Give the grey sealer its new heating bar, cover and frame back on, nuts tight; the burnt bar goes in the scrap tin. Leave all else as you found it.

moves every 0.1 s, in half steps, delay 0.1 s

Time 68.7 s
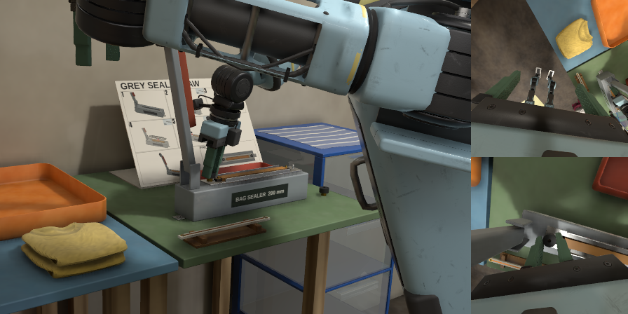C513 R494590572481598509542500591025e565501601 L454520468501600500514500599110e476495400

R498498501501416502500
R498498501501412502500
R498496501501414502500
R498496501502414504500
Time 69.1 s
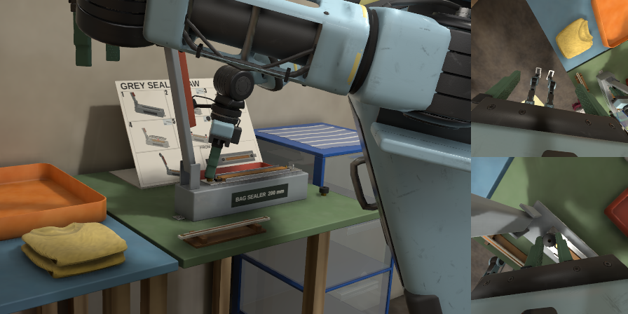C513 R494590571480598496482501598025e569503602 L454521468501600500514500599110e476495400

R496496502502412504500
R497496504502412504500
R497496504502410504500
R496498505504408503500
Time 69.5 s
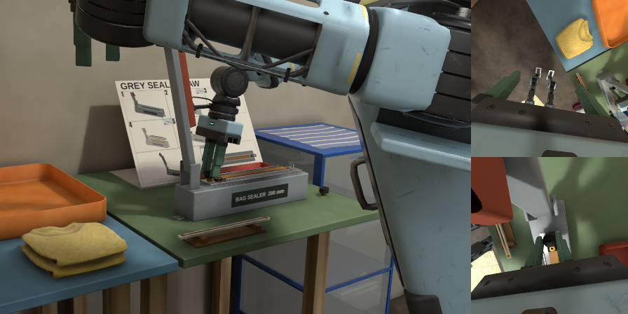C513 R495590571487598483426501567025e567502601 L454521468501600500514500599110e476495400

R496498505505404504500
R496498505503400505500e466496495 Le502500499
R496498505502416504500
R494498505502452504500
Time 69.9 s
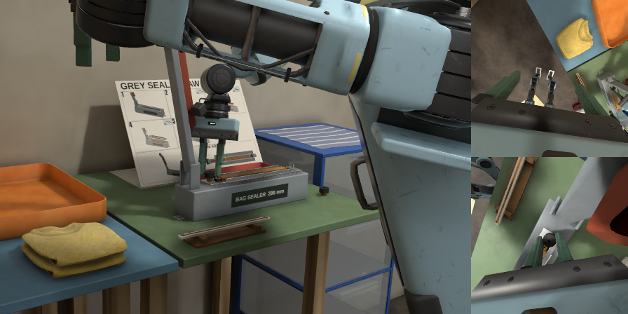C513 R495590571501598478400501501025e559499600 L454520468501600500514500599110e476495400

R493498504502500504510
R494498505502554504508
R499500503500590500500
R502500499499598498500e542520508
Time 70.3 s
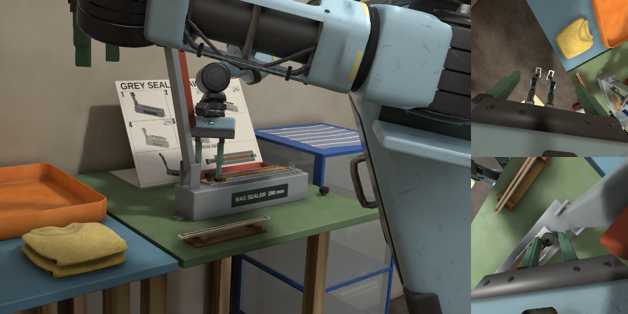C513 R494590572496598479401500516033e563500601 L454521468501600500514500599110e476495400

R500498500499594498500
R500500500499592498500
R500500500499592498500
R500500500499590498500
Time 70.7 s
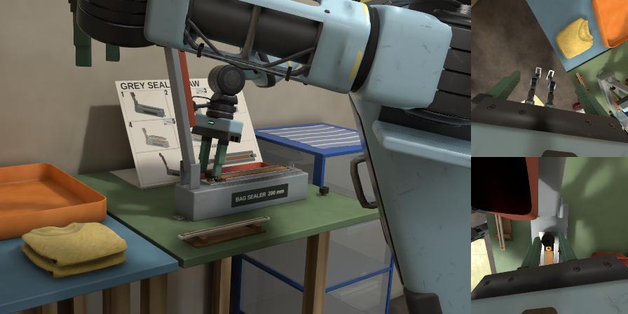C513 R494590572484598487436500577033e569503602 L454521468501600500514500599110e476495400

R500500500498588501500
R502502499499586498500e497502499
R502502499499588498500 Le501496497
R500500500499590498500e479494497 Le502494499
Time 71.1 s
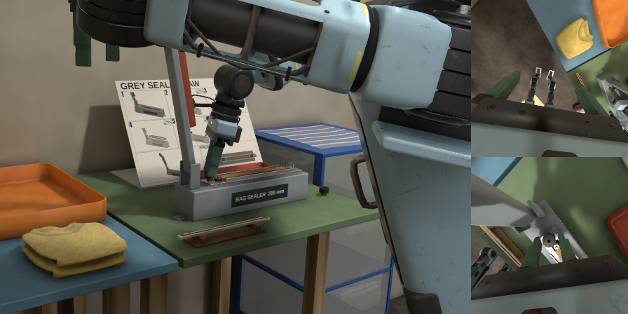C513 R494590572479598500497500600033e568503602 L454521468501600500514500599110e476495400

R499498498497580499485
R502504499499550498500
R498500501500510500500
R499498498501462502500
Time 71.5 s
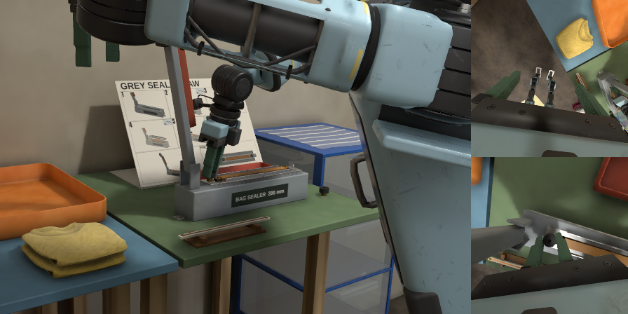C513 R494590572481598509543500590024e565502601 L454521468501600500514500599110e476495400

R498498501501426502500
R498496501501412502500
R498496501501412502500
R498496501501414502500
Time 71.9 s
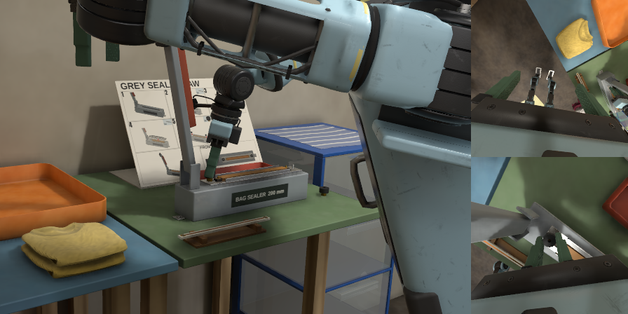C513 R494590571480598498491500600024e570504602 L454521468501600500514500599110e476495400

R498496501501412502500
R496496502502412504500
R497494504502412504500
R497494504502410504500
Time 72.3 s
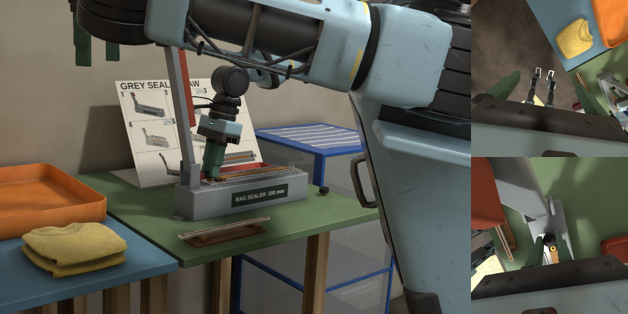C513 R495590571485598485431501572024e568503602 L454521468501600500514500599110e476495400

R497494504504410503500
R496494505504406503500
R496494505504402503500
R496494505502426504500
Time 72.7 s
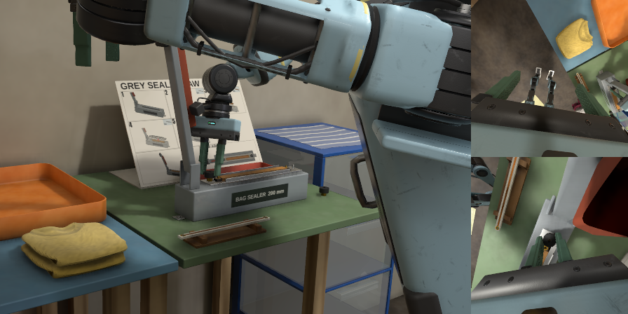C513 R495590571499598478401501511024e560499600 L454520468501600500514500599110e476494400

R493494504502468504500
hold
hold
R493494504501508502510
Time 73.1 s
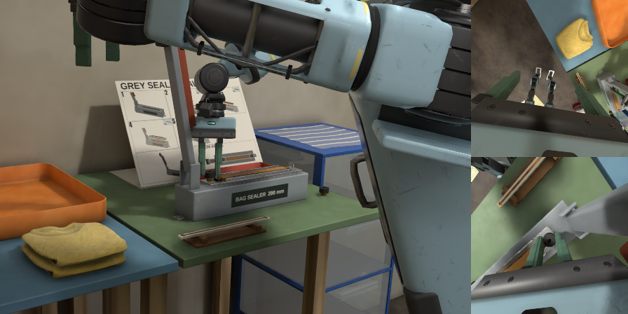C513 R495590571504598479401501486024e558498600 L454520468501600500514500599110e476494400

R493496504501544502500e526512507
R496496502501582502500
R503500501500596500500
R502500499499596498500
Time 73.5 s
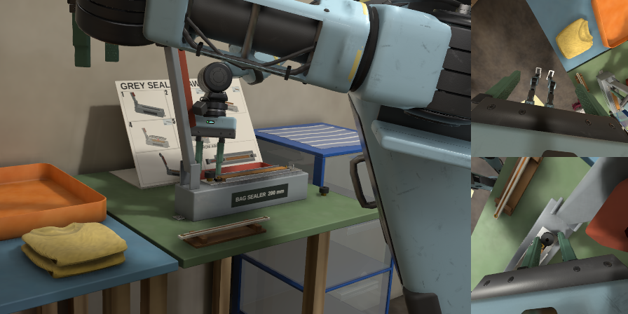C513 R494589572494598480404500527034e565501601 L454521468501600500514500599110e476495400

R500502500497594499500
R498502501497592499500
R500502500499592498500
R502500499499590498500e507506501
